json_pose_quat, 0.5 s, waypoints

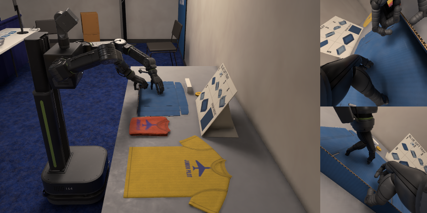R 515 -8 53, 12 0 -99, 99 1 12, 19, tips 14 17 90, 14 62 91, 5 37 62, -8 34 56, -18 33 50. L 608 68 13, 2 -2 -100, -50 86 -3, 81, tips 14 9 102, 18 -89 104, 4 -90 105, -11 -90 102, -24 -88 86. Base. Camera 590 -1694 808, 3 89 -46, 100 -3 1
{"right": {"position": [0.515, -0.008, 0.053], "rotation": [0.040, 0.703, 0.709, 0.042], "gripper": 0.019, "thumb": [0.014, 0.017, 0.090], "index": [0.014, 0.062, 0.091], "middle": [0.005, 0.037, 0.062], "ring": [-0.008, 0.034, 0.056], "little": [-0.018, 0.033, 0.050]}, "left": {"position": [0.608, 0.068, 0.013], "rotation": [0.009, -0.261, 0.965, -0.012], "gripper": 0.081, "thumb": [0.014, 0.009, 0.102], "index": [0.018, -0.089, 0.104], "middle": [0.004, -0.090, 0.105], "ring": [-0.011, -0.090, 0.102], "little": [-0.024, -0.088, 0.086]}, "base": [0.000, 0.000, 0.000]}

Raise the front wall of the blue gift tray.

{"right": {"position": [0.492, -0.008, 0.050], "rotation": [0.040, 0.703, 0.709, 0.041], "gripper": 0.018, "thumb": [0.014, 0.018, 0.091], "middle": [0.005, 0.037, 0.063], "little": [-0.018, 0.032, 0.050]}, "left": {"position": [0.605, 0.070, 0.000], "rotation": [0.000, -0.260, 0.966, 0.000], "gripper": 0.071, "thumb": [0.016, 0.007, 0.102], "middle": [0.005, -0.074, 0.107]}}
